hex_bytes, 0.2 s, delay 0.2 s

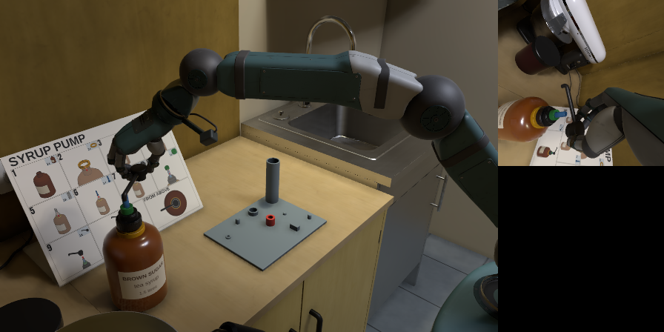R -204 406 732, -14 91 40, -94 0 -34, 22, tips 14 29 124, 23 66 125, 4 65 125. Camera 1500, 0 48 88, 100 0 0

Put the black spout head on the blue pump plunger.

8268338467FB8037F3EC4800800800800800800800800800
